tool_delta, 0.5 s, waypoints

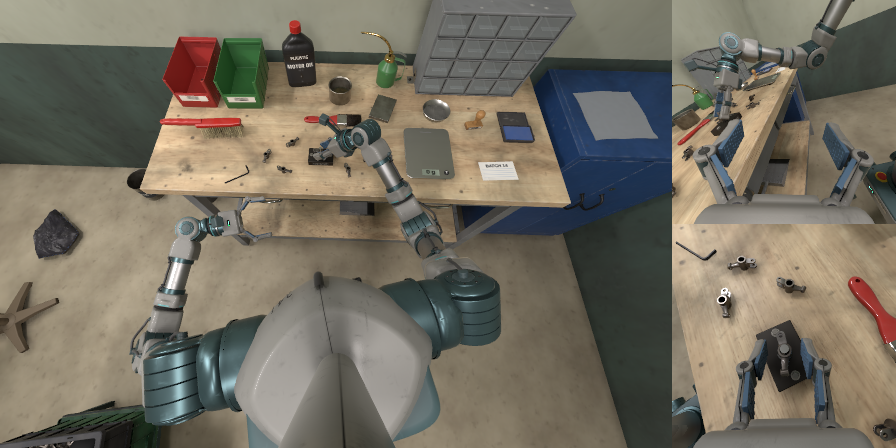R -50 733 557, -62 72 30, 43 0 90, 43. L -201 701 294, 97 7 22, 18 38 -91, 96. Base. Camera 1684, 0 93 36, 100 0 0

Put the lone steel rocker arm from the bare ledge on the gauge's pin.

R514500471 L500500500 B500500500
